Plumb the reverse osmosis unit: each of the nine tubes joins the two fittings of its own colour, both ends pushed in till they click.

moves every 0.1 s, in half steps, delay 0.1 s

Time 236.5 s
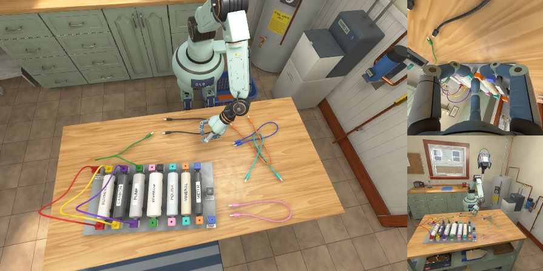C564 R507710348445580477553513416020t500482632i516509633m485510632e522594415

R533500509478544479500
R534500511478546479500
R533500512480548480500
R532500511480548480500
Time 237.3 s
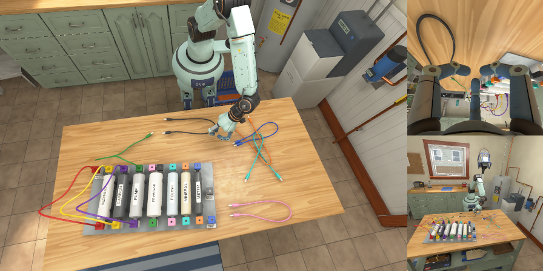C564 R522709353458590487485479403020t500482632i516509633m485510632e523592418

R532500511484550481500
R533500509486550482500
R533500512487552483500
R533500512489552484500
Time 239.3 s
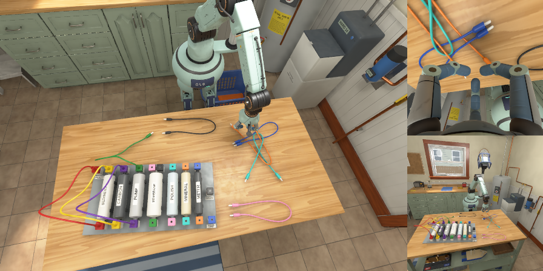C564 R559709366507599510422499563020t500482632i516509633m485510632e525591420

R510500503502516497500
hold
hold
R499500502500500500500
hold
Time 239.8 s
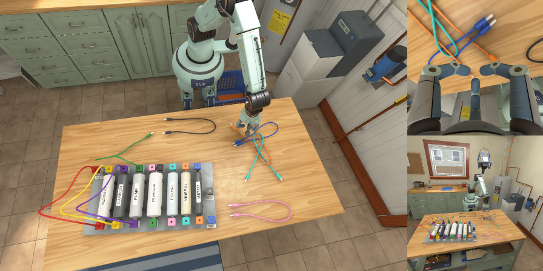C564 R560709366509599510427500568020t500482632i516509633m485510632e525591420

R500500500
B500498500
B500495500
B500492500
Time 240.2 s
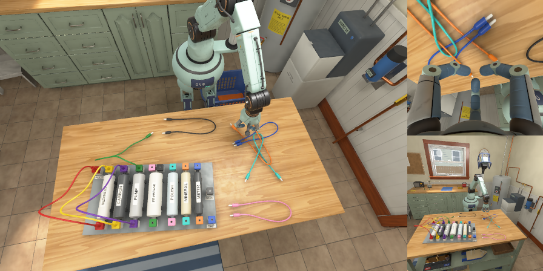C564 R560709366509599510427500569020t500482632i516509633m485510632e525591420

B500489500
B500485500
B500482500
B500479499
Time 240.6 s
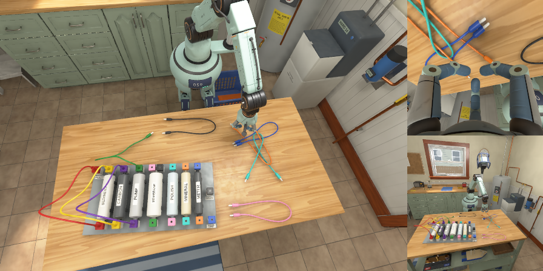C564 R556709365509599510427500568020t500482632i516509633m485510632e521591419

B500477499
B500474500
B500471500
B500469500
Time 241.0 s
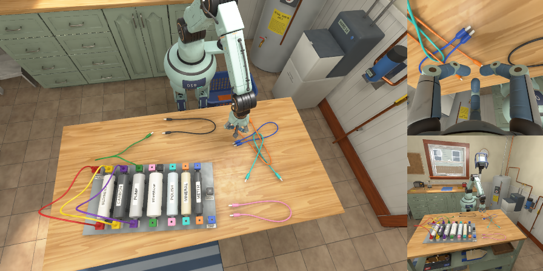C564 R546709363509599510427500569020t500482632i516509633m485510632e511591417

B500467499
B500465499
B500464500
B500463500
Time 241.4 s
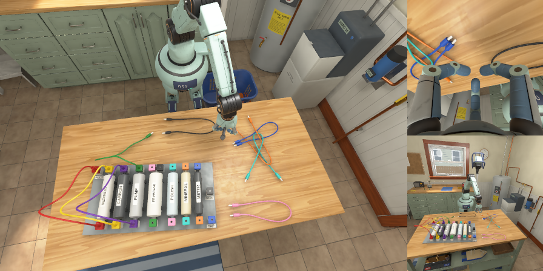C564 R532709361509599510427500569020t500482632i516509633m485510632e497591414

B500462499
B500461499
B500461500
B500461500
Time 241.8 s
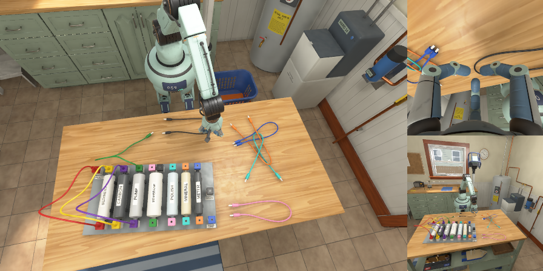C564 R515709357509599510427500569020t500482632i516509633m485510632e480591411

B500460499
B500462499
B500462500
B500463500
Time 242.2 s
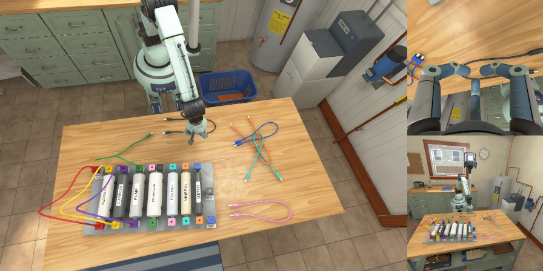C564 R498709354509599510428500569020t500482632i516509633m485510632e464591408

B500465499
B500467499
B500468500
B500470500
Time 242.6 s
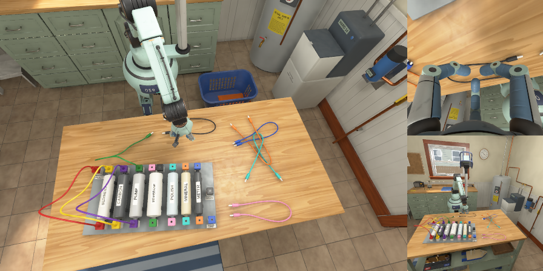C564 R483709351509599510428500569020t500482632i516509633m485510632e448591405

B500473500
B500475499
B500478499
B500481500
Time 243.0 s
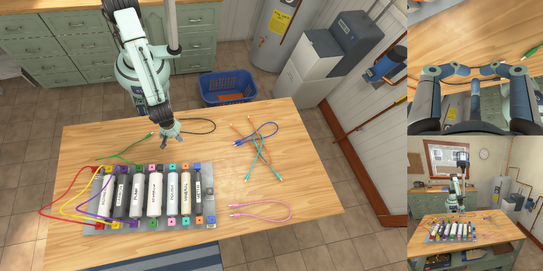C564 R471709349509599510428500569020t500482632i516509633m485510632e436591403

B500484500
B500487500
B500490500
B500494500
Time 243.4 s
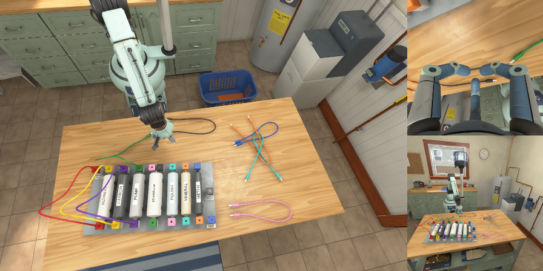C564 R464709348509599510428500569020t500482632i516509633m485510632e429591402

hold
hold
hold
hold
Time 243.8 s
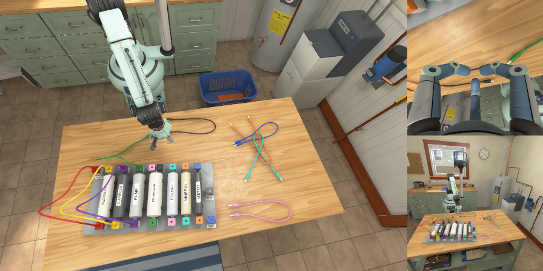C564 R462709348509599510428500569020t500482632i516509633m485510632e428591401

hold
R472522524t500497500i503502500m497501500
R446544550
R434550558t500497500
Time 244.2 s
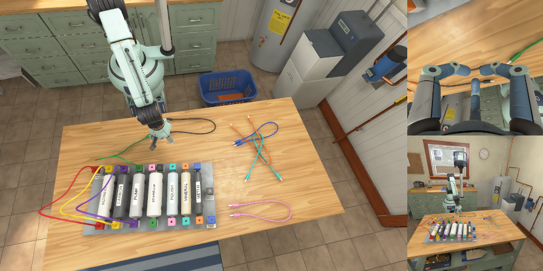C564 R460711349509599510428500569021t500481632i516509633m484510632e427590402

R441546553
R463530533
R488512513
R498502503
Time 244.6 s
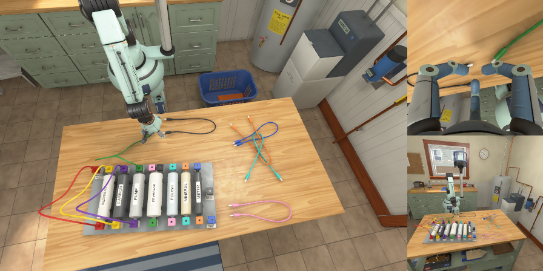C564 R448720360510599510428500569026t500479633i519511633m482511632e423589402

hold
hold
R473510500500502500500
R446520502500506497500
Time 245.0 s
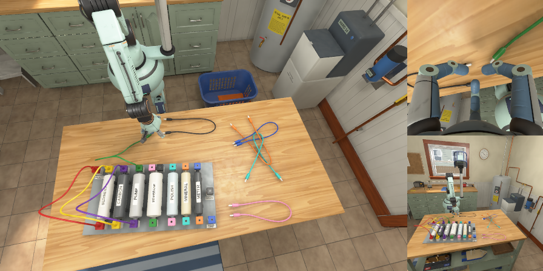C564 R446721360509599510428500569026t500479633i519511633m482511632e422589402

R435524504500508497500
R439526502500506500500
R459532502
R482534501
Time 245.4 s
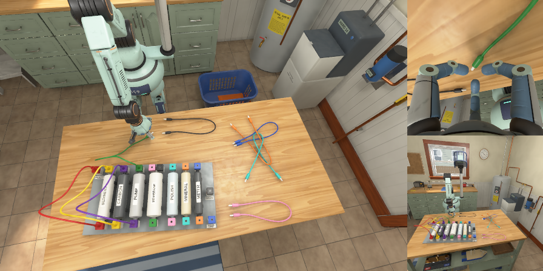C564 R434727360511599510431501572026t500479633i519511633m482511632e417590399

R494526501
R497514500
hold
hold
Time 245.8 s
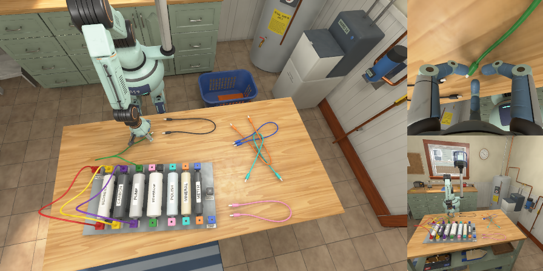C564 R433731360511599510431500572026t500479633i519511633m482511632e417593396

hold
R502504501499500502500
R503508500498496503500
R503510500498494503500
R500510500
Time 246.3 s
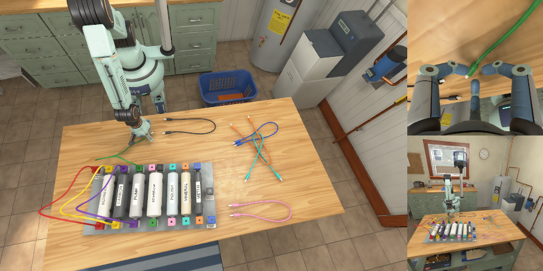C564 R433732360509599509430500571026t500479633i519511633m482511632e418594395

R500510500
R500510500
R500510500
R500508500
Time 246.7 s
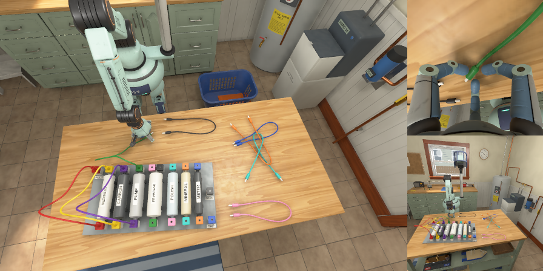C564 R433734361509599509429500571026t500479633i519511633m482511632e418595394

R500506500
R500506500
R500506500
R500500500
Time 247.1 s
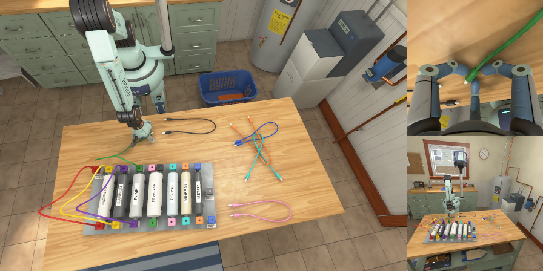C564 R433736360509599508429500571026t500479633i518511632m482511632e418596394

hold
hold
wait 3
Rt500506500i496498501m503498501
Rm504498500
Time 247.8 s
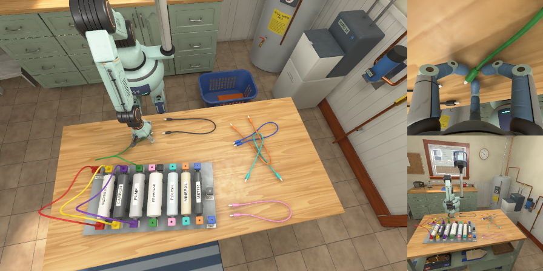C564 R433736360508599508429500571024t500480633i518510632m483510632e418596394

Rt500505500i496498500m504497500
Rt500499500i496497500m500499500
Ri495497500m499500500
Rt500501498i498498498m503498498
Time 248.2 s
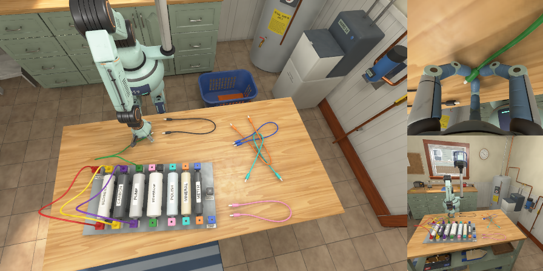C564 R433735360508599508429500571018t500482633i514508633m484509633e418596394

Rt500508496i492495494m510494494
Rt500512493i487493489m516491489
Rt500510495i490494492m511493492
Ri491494493m509492493
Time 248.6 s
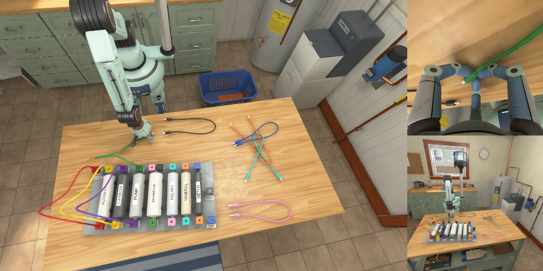C564 R433736361509599509429500571010t500484632i509507630m493509630e418596394

R500502500t500510495
hold
R500502500
R500502500
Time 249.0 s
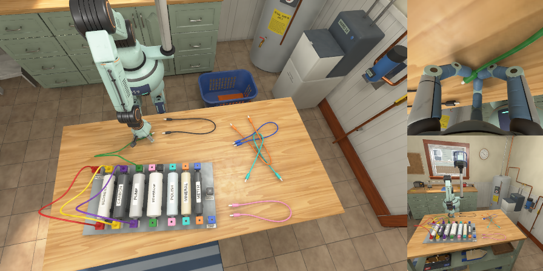C564 R433736361509599509429500571009t500485632i509507630m494510629e418596393

hold
R500502500
hold
R500502500
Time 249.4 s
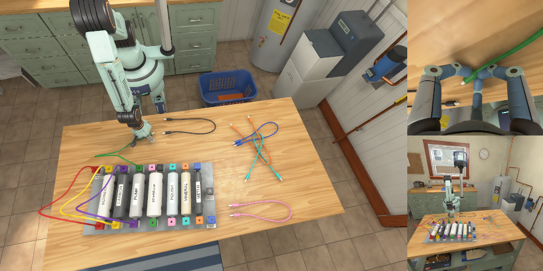C564 R433736361509599509429500571009t500485632i509507630m494510629e418596393

hold
R500496500
R500488500
R500482500
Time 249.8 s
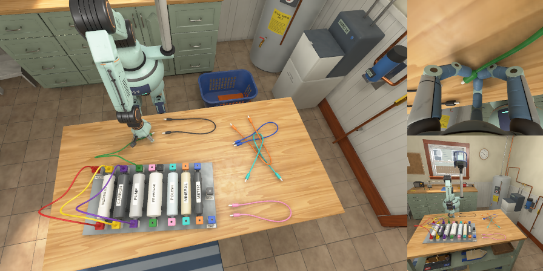C564 R433735361509599509429500571009t500485632i509507630m494510629e418595394

R500476500
R500468500
R500466500
R500476500
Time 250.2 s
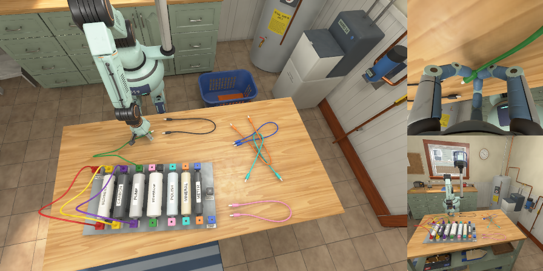C564 R433729360509599508429500571009t500485632i509507630m494510629e417591398

hold
hold
hold
hold
hold
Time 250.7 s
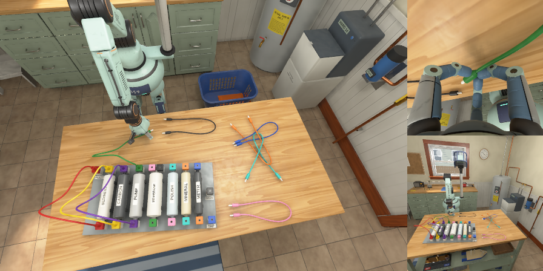C564 R433727361509599509429500571009t500485632i509507630m494510629e417590399

hold
R500478500497476500500
R500452500495448504500
R499428502494426505500
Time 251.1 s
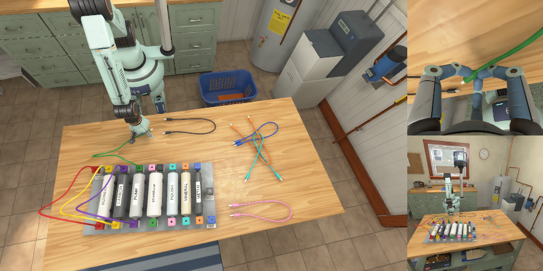C564 R433722360506600508417501556009t500485632i508507630m494510629e417587402

R494414498492412507500t500510495i492493494m505491495
R478408493492406511500t500511494i491493493m506490494
R463408490494404515500t500512493i489492491m508489492
R454412488497406520500t500514492i488490489m510488490
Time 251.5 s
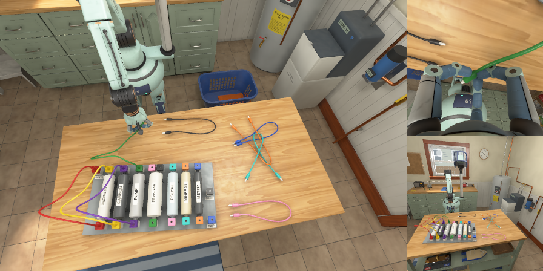C564 R428703359494600502401494491008t500485632i508507631m494510630e415578416

R449410485501406526500t500514491i487490488m510488489
R451408482503406530500
R461408476503410532500t500514491
R484410468507410535500
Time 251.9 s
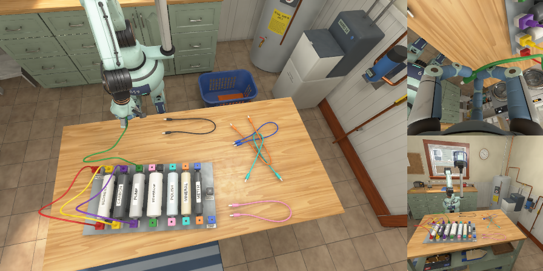C564 R419686356478597493426479436008t500485632i508507631m496510630e413573425

R510416460508410536500
R539434457511412538500
R559450457516414539500
R572464456519414544500
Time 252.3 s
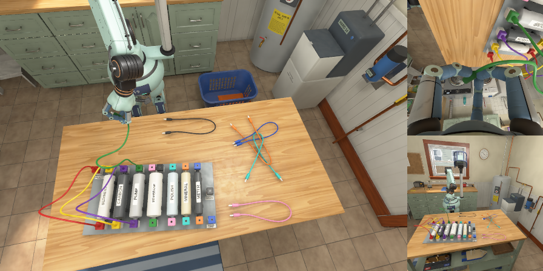C564 R422669347461589478490472404007t500485632i507507630m496510629e414571431

R577474460521418545500
R583476459523420549500
R579476461522428548500
R548486476512454531500
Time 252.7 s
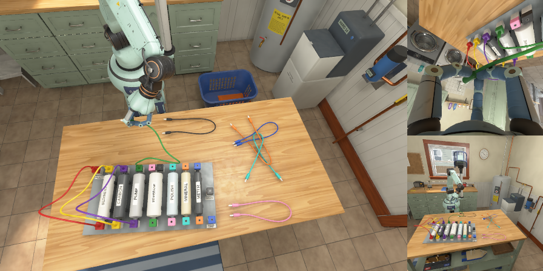C564 R439662338448578464553495415007t500485632i507507630m496510629e423575425

R516496492
Rt500513492i489491490m507488491
R497500500500500500500t500511494i492493493m505489494
R500500500
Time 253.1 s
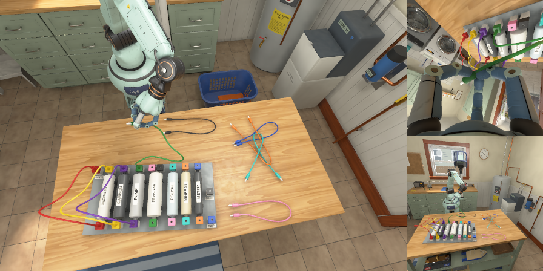C564 R443661336447574459564503423007t500485632i507507630m496510630e427577423

hold
R507500498502496504500
R536490482508472526500
R571478465518446550500
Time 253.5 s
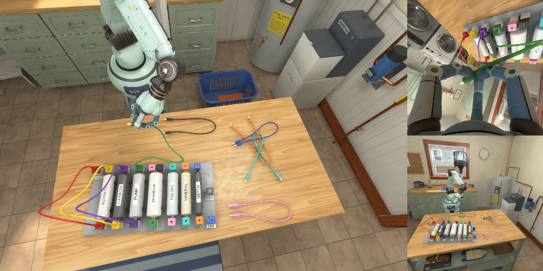C564 R444660335445572458567507426007t500485632i507507631m496510630e428577423

R591474455522438564500t500512493i491492492m506489493
R593474452522440568500t500513492i489491490m507488491
R588472445518448570500t500515491i488490488m509487489
R584470440515454571500i487490488
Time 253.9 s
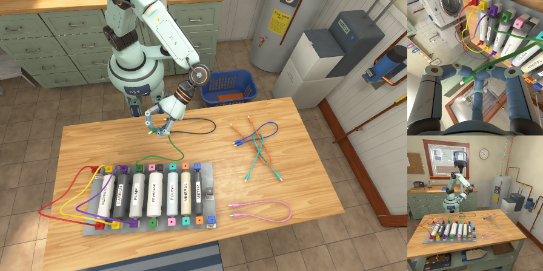C564 R463654325438552441577552463007t500485632i507507631m496510630e441586417

R576470434514460565500
R567468430516462562500m510486489
R555470426519464561500
R547470420521466563500
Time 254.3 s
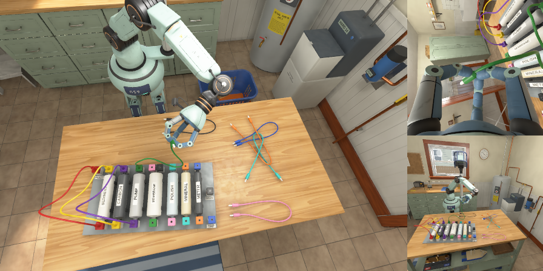C564 R479647311438529427550586491007t500486632i507507631m496510630e454599410

R537470416524468562500
R531470414525468563500
R525476412525466563500
R518486409525466563500
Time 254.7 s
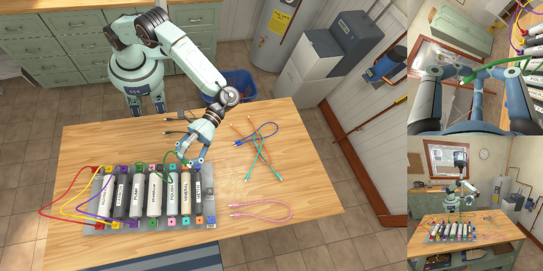C564 R488640293446515417505599515007t500486632i507507631m497510631e459610403

R508510412524468562500
R498536419524468562500
R485564446524468562500
R473584473525466563500
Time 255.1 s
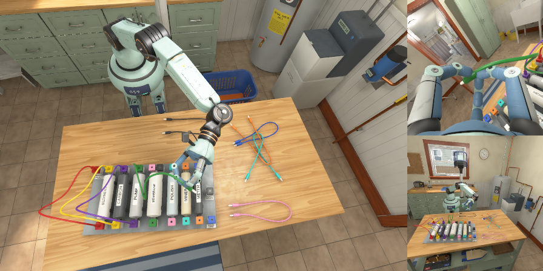C564 R490644275460508409456586527007t500486632i507507631m497510631e458618396

R466592495528466563500
R466586505526470559500
R478554506515482536500
Rt500514492i488490489m508487490
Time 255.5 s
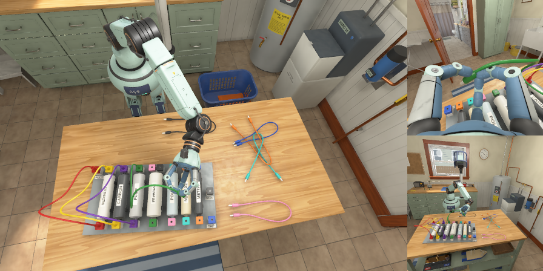C564 R484663274477511403418552525007t500486632i507507631m497510631e451613394

Rt500512494i491492492m505489493
hold
R500500500
Rt500512493
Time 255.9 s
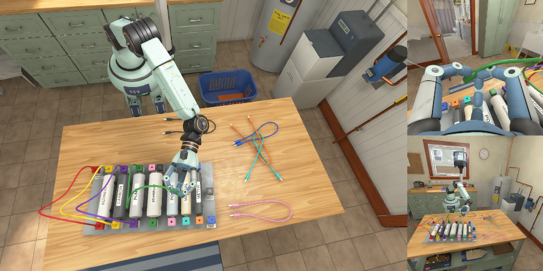C564 R484664274478511403417551524007t500486633i507507632m497510631e450613394

R500500500502500501500
R494516501506494512500
R479552505515482536500
R470580507522474554500
R466590509526470562500t500513492i490491490m506488491
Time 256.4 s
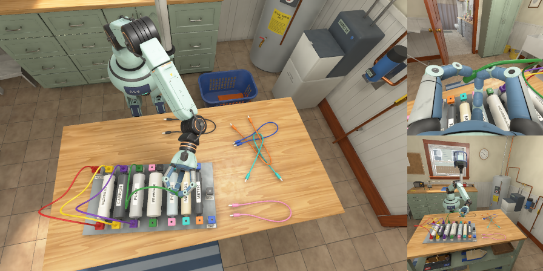C564 R482668275483514403410539522007t500486633i507507632m497510631e449612393

R465590507526470562500t500514491i488490489m508487490
R465588504525470561500t500515490i487489487m509486488
R465580494520476547500t500516489i486489486m510486487
R463568480511488526500
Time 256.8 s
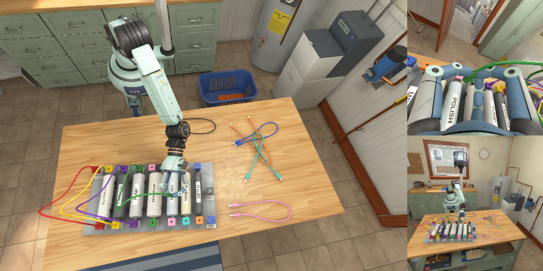C564 R475688276495526404400492503007t500486633i507507632m497510631e443612390

R463552465t500515491i487490488m509487489
R462540454t500512493i491492491m506488492
R462532447
R462528444
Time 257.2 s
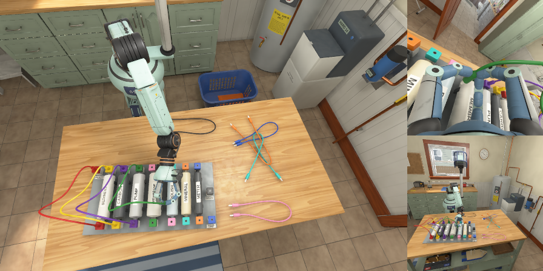C564 R467700269497530405402480497007t500486633i507507632m497510631e440620383

R460526443i490491490
R463526443t500514492i488490489m508487490
R467524451t500515490i487489487m509486488
R475516464t500516490i486489486m510486487
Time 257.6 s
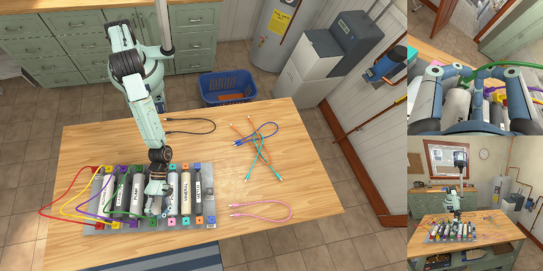C564 R458707255497530405402480497007t500486633i507507632m497510631e435633376

R485508476500498500500t500515491i487490488m509486489
R493506490t500512493i491491491m506488492
R496502495
hold
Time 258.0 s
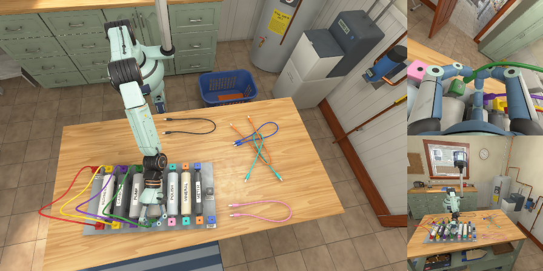C564 R455709251497530405402480497007t500486633i507507632m497510631e433636374

Ri490491491
hold
hold
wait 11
R498500509496500499500
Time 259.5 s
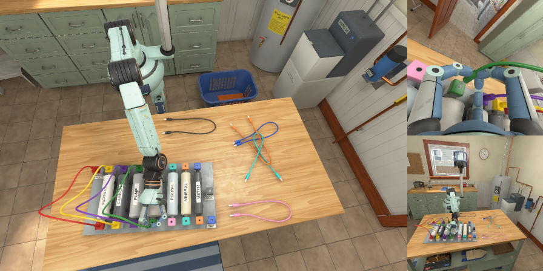C564 R455709251497530405402480496007t500486633i507507632m497510631e433636374

R500500517490500497500
R502500514491500498500
hold
hold
